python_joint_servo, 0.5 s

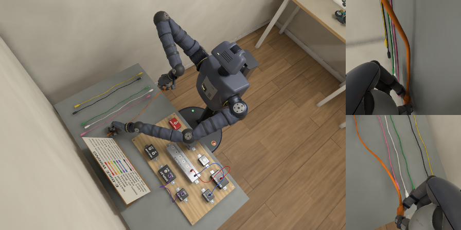R joints 137 38 -116 139 103 -84 129, 340 -149 178, -22 13 -97, 75 -61 -25, 0, tips 15 42 122, 15 64 127, 7 45 63, -10 43 56, -22 38 54. L joints 68 -1 -79 45 39 -20 -36, 770 -89 11, 82 10 -56, -13 99 -3, 0, tips 15 -37 123, 16 -58 126, 7 -45 62, -10 -42 57, -21 -38 54. Torso joints 644. Base. Camera 831 498 1448, -31 -33 -89, -87 49 12
right.servo_j([2.396, 0.657, -2.027, 2.420, 1.791, -1.458, 2.250])
right.gripper.move(0.000)
right.move_thumb(0.015, 0.042, 0.122)
right.move_index(0.015, 0.064, 0.127)
right.move_middle(0.007, 0.045, 0.063)
right.move_ring(-0.010, 0.043, 0.056)
right.move_little(-0.022, 0.038, 0.054)
left.servo_j([1.180, -0.012, -1.381, 0.782, 0.681, -0.342, -0.634])
left.gripper.move(0.000)
left.move_thumb(0.015, -0.037, 0.123)
left.move_index(0.016, -0.058, 0.126)
left.move_middle(0.007, -0.045, 0.062)
left.move_ring(-0.010, -0.042, 0.057)
left.move_little(-0.021, -0.038, 0.054)
torso.move(0.644)
base.move(0.000, 0.000, 0.000)

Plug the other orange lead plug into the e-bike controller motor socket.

right.servo_j([2.253, 0.431, -2.123, 2.191, 1.878, -1.577, 2.222])
right.move_thumb(0.019, 0.063, 0.112)
right.move_index(0.018, 0.043, 0.120)
right.move_ring(-0.011, 0.042, 0.056)
right.move_little(-0.021, 0.038, 0.054)
left.servo_j([1.224, 0.016, -1.367, 0.856, 0.701, -0.415, -0.629])
left.move_thumb(0.018, -0.062, 0.112)
left.move_index(0.021, -0.033, 0.115)
left.move_ring(-0.010, -0.042, 0.056)
left.move_little(-0.020, -0.039, 0.054)
